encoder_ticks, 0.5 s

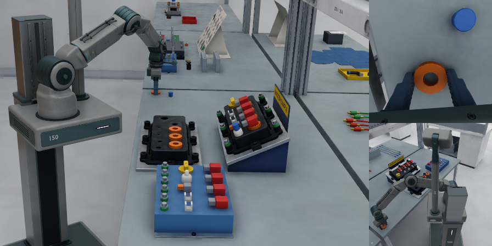R joints -99 61 25 67 -26 57 71, -180 603 13, 0 0 -100, 83 -56 0, 45. Torso joints 556. Base. Camera 1840 -726 780, -75 56 -36, 59 81 3
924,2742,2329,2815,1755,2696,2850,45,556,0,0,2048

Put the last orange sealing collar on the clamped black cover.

949,2693,2349,2851,1755,2714,2848,40,557,0,0,2048
